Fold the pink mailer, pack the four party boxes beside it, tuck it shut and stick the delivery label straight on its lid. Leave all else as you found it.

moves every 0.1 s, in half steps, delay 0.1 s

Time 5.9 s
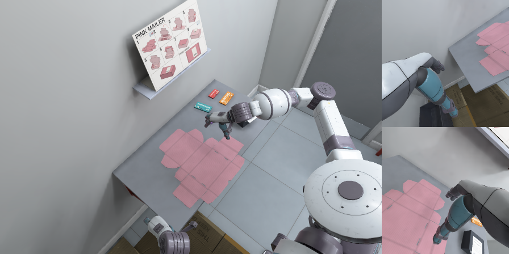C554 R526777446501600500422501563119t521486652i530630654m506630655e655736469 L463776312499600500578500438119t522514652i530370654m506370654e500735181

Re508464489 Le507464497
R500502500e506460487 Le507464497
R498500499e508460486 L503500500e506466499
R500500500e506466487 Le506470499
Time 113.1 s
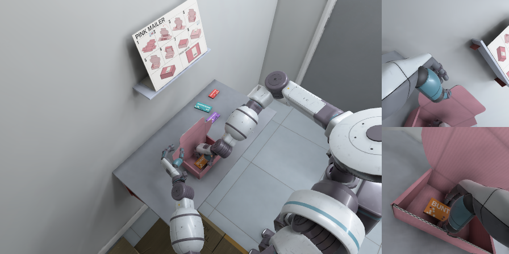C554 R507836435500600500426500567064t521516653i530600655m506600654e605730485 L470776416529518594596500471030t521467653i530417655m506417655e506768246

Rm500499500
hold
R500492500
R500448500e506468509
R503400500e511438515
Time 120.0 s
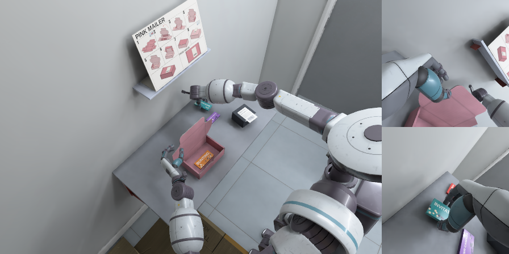C554 R506826546500600501549499587053t523519653i529593654m506591656e592738475 L470776416529518594596500471030t521467653i530417655m506417655e506769246

R531384459497484500500e583410566
R541420441498476499500t497514498m501488496e594430561
R548446431498470499500e597444553
R556464420497464498500e603454548
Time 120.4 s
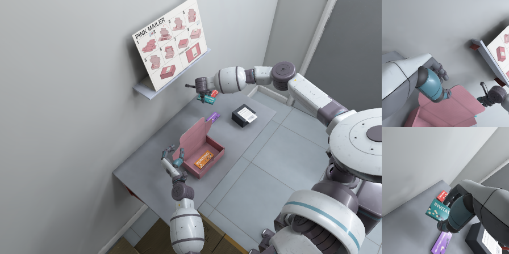C554 R514805536500600502536499593053t522518653i529592654m505590655e610718489 L471776415529518594596500471030t521467653i530417655m506417655e506768246

R569480404497458498500e608464544
R581498388497454498500e610476538
R585500379497450500500e612480532
R587500375497446500500e608484524
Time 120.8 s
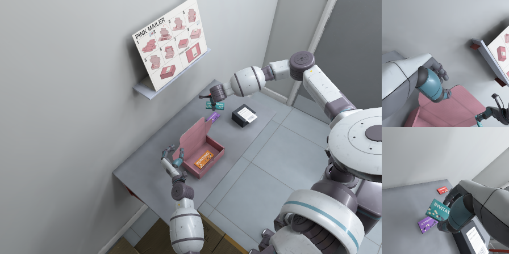C554 R528801514500600502505498600053t522518653i529592654m505590655e632710498 L470776416529517594596500471030t521467653i530417655m506417655e506768246

R588508371497446498500e599492518
R576508367497446498500e580496512
R548510365497448498500e545500505
R512510367497452498500e500502500
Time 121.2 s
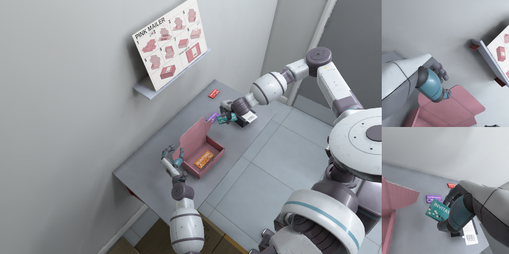C554 R544802487499600501465498594053t521518653i529592654m505590655e653708502 L471776416529518594596501471030t521467653i530417655m506417655e506768246

R467512377497462498500e449504493
R433518387497470498500e410508486
R411516401498474499500e393508479
R408516409498478499500e390510472
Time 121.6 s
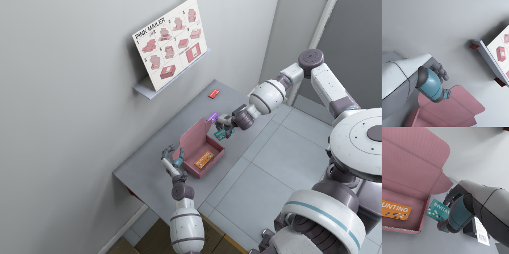C554 R535805461500600501441500581053t521518653i529592654m505590655e644709500 L470776416529518594596501471030t521467653i530417655m506417655e506768246

R407514410497480500500e391514468
R407510410499480502500e395512461
R409516410499480502500e399516456
R421510425500484503500e418512460
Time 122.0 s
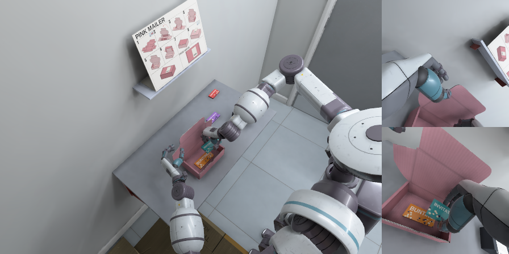C554 R517808445501600500431501572053t521518653i529592654m505590655e619712493 L470777416529518594596500471030t521467653i530417655m506417655e506768246

R457508460499490502500e457508477
Re491504496
hold
hold
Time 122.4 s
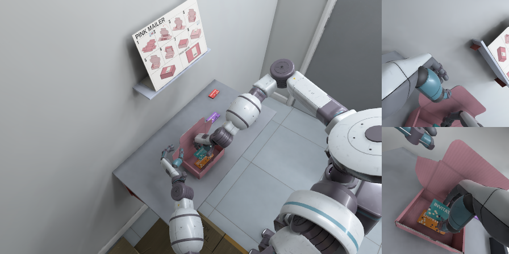C554 R506810435501600500425501567053t521518653i529592654m505590655e608713488 L470776416529517594596500471030t521467653i530417655m506417655e506768246

R500498500t497514498i500499500m501487496
hold
hold
R498500499
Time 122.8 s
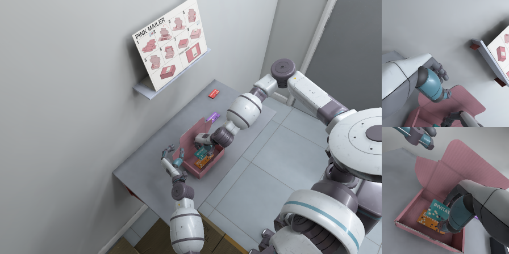C554 R506810435500600500425500567053t521518653i529592654m506590655e608713488 L470776416529518594596500471030t521467653i530417655m506417655e506768246

hold
hold
hold
R501540498
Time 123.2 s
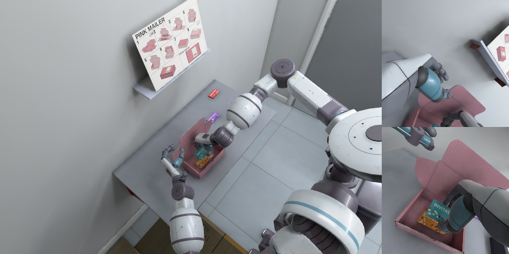C554 R506809435500600499425500567053t521517653i529592654m506590655e608713488 L470776416529518594596500471030t521467653i530417655m506417655e506768246

R502578497e487548491
R502590497e485554490
R500572497e488544489
R500560500e492538490
